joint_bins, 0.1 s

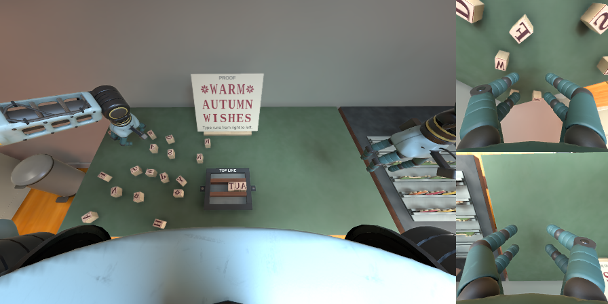R joints 122 110 -111 128 -92 104 110, 307 -430 194, 0 0 -100, 0 100 0, 44, tips 19 -30 131, 19 30 131, -19 30 131, -19 -30 131. L joints 103 67 -122 109 65 -75 18, 477 383 89, 20 33 -92, -86 51 0, 39, tips 18 28 131, 19 -27 131, -19 -28 131, -19 28 131. Torso joints 699. Base. Head 0 60. Camera 119 0 582, 50 0 -87, 0 -100 0

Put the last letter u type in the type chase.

128 128 128 128 128 128 128 100 128 128 128 128 128 128 128 128 128 128 128 128 125 130 130 110 134 139 101 90 128 128 128 128 128 128 128 128 128 128 128 128 128 128 128 128 128 128
